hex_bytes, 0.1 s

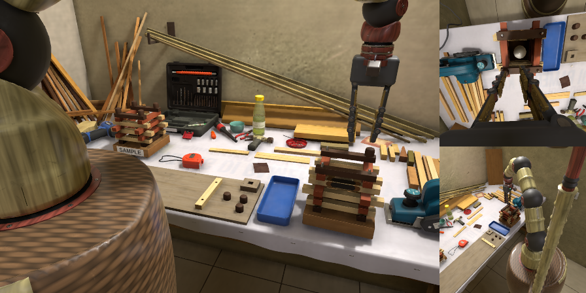R 339 282 710, 0 100 0, -92 0 40, 34. Base. Camera 503, -1 40 92, 100 3 0

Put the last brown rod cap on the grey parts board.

7F17CA816800800800BE3800800800
